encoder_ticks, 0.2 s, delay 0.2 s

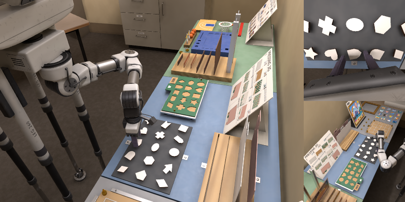R joints -74 80 94 142 99 96 -82, 536 10 39, 0 0 -100, 24 -97 0, 55. Torso joints 642. Base. Camera 896 -564 786, -33 70 -63, 93 37 -8
1207,2956,3113,3669,3175,3142,1109,55,642,0,0,2048

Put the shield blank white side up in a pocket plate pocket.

1203,2953,3119,3669,3182,3138,1111,55,642,0,0,2048
